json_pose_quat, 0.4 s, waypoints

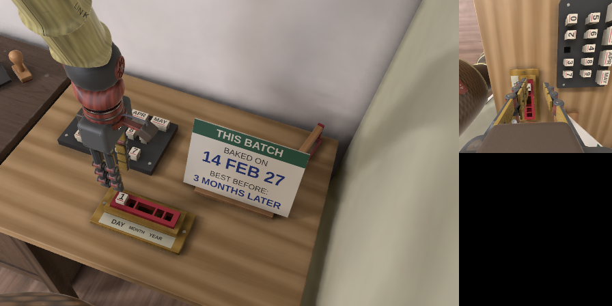R 448 -82 92, 0 0 -100, 93 -37 0, 36. Camera -30 -222 785, 60 -10 -79, -5 -100 8
{"arm": {"position": [0.448, -0.082, 0.092], "rotation": [0.001, -0.828, -0.561, -0.001], "gripper": 0.036}}

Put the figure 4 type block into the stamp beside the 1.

{"arm": {"position": [0.609, -0.060, 0.081], "rotation": [0.006, -0.828, -0.561, 0.006]}}
